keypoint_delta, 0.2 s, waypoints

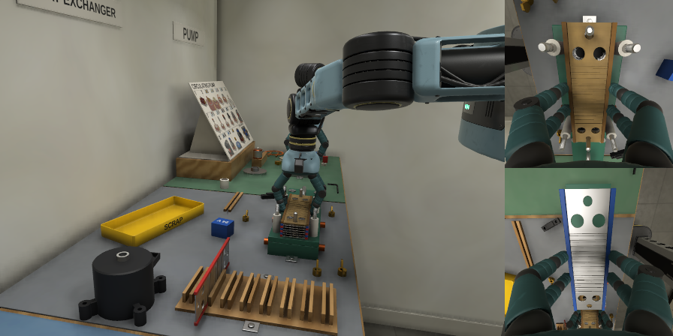R 157 224 1012, 0 100 0, 98 0 -20, 52, tips 19 -34 131, 19 34 131, -19 34 131, -19 -34 131. L 115 293 801, 0 100 0, -98 0 20, 52, tips 18 34 131, 19 -35 131, -19 -34 131, -19 34 131. Base. Camera 374, 1 25 97, 100 -3 0

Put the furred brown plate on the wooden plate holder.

R500500501515500495485499501t500513498i500480496m500480496r500521496 L500484500514500497484500503t500487498i500521496m500521496r500480496 B500500500
